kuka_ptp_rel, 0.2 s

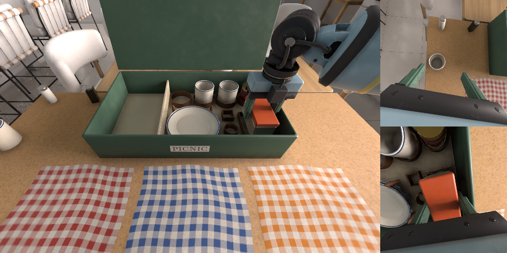R joints 133 38 -89 93 -86 94 56, 571 -197 77, 1 0 -100, -1 -100 0, 60. L joints 151 91 -90 103 -85 86 3, 486 533 183, 46 -10 -88, -18 -98 2, 88. Torso joints 244. Base. Head 0 48. Camera 242 0 391, 67 0 -74, 0 -100 0

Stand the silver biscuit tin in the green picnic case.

R: PTP_REL {A1 -0.40, A2 0.01, A3 -0.15, A4 0.05, A5 -0.34, A6 -0.38, A7 0.00}
R: GRIP(49.8)
